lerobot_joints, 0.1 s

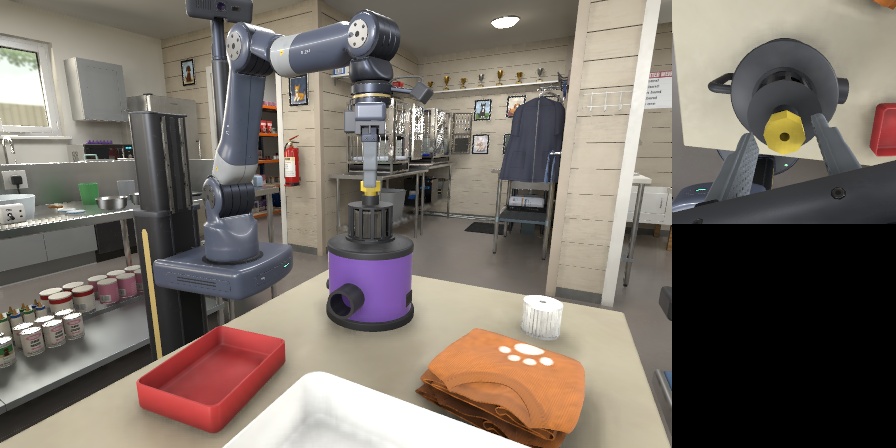R joints 22 29 63 0 88 144, 508 -180 246, -1 0 -100, 25 -97 0, 51. Torso joints 463. Base. Camera 690 -787 299, -37 91 -21, 93 37 -1
{"j1.pos": 21.9, "j2.pos": 28.8, "j3.pos": 63.2, "j4.pos": 0.0, "j5.pos": 88.4, "j6.pos": 143.6, "grip.pos": 47, "t1.pos": 462.6, "forward.pos": 0.0, "left.pos": 0.0, "turn_left.pos": 0.0}

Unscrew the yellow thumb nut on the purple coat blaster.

{"j1.pos": 22.0, "j2.pos": 29.0, "j3.pos": 64.5, "j4.pos": 0.0, "j5.pos": 86.8, "j6.pos": 143.5, "grip.pos": 47, "t1.pos": 462.7, "forward.pos": -0.1, "left.pos": 0.0, "turn_left.pos": 0.0}
